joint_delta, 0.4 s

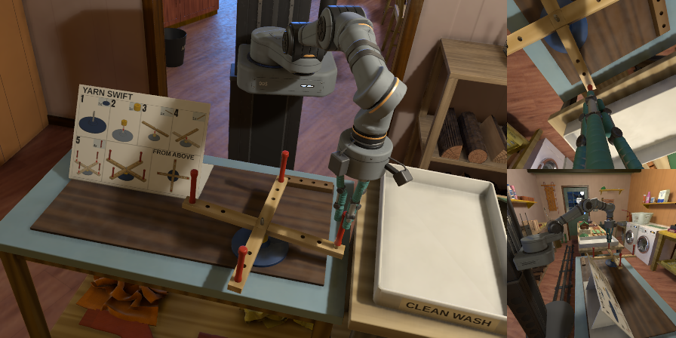R joints -30 21 56 50 -28 88 71, 680 148 154, 0 -3 -100, -100 -4 0, 16. Torso joints 715. Base. Camera 1429 -83 820, -81 3 -59, 0 100 6

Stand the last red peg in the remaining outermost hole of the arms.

R498489535484491487522492
